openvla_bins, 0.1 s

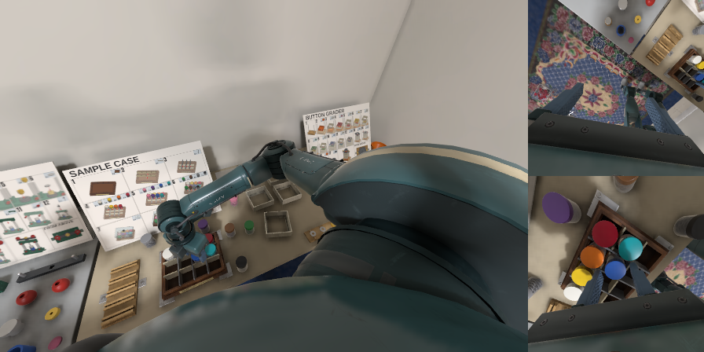R -217 249 559, 0 74 68, 93 25 -27, 48. L -482 256 132, 0 73 68, 71 -48 52, 110. Base. Head -45 43. Camera 1406, 0 -73 -68

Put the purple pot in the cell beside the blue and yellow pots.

127 121 129 128 128 128 112 128 128 128 128 128 128 255 128 128 128 128 128
